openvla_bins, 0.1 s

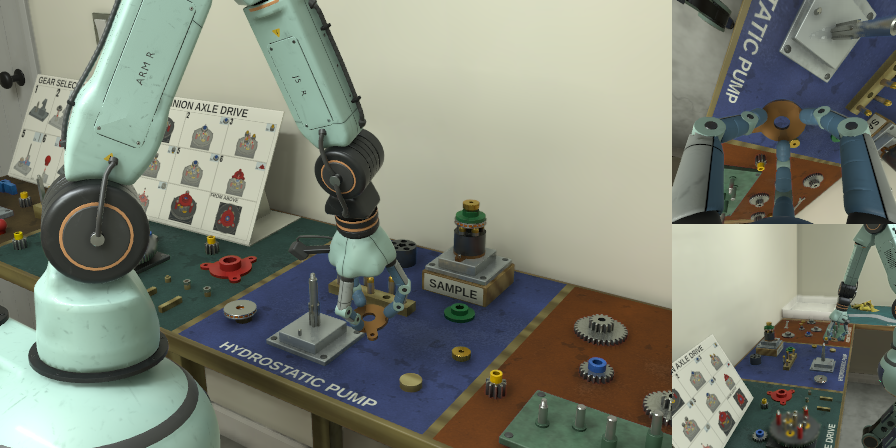R 50 128 1124, 13 83 55, 57 -51 64, 43, tips 0 -30 146, 26 14 146, -25 14 146. Base. Camera 657, -3 -93 -38

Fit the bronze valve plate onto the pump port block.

121 120 134 126 140 137 51 128 128 128 128 128 128 128 128 128 128 128 128
